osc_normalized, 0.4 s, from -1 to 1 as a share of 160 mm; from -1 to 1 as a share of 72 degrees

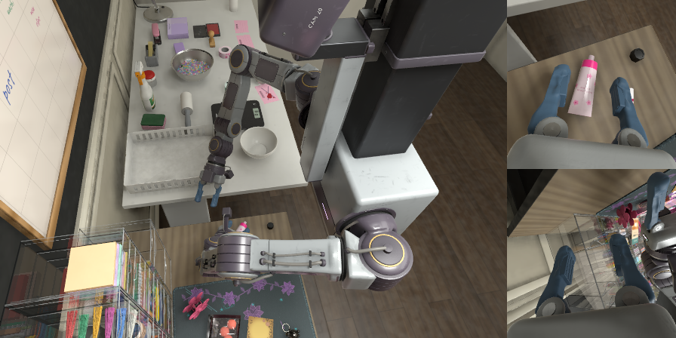R 353 -157 117, 37 72 -58, -85 52 10, 40. L 265 -67 68, -43 -62 -66, -82 57 0, 46. Base. Camera 316 394 1049, -12 -57 -81, -99 16 3

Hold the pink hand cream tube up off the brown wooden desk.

[0.000, 0.000, 0.000, 0.000, 0.000, 0.000, -0.11, -0.023, -0.033, -0.056, 0.000, 0.001, -0.008, -0.28, 0.000, 0.000, 0.000]
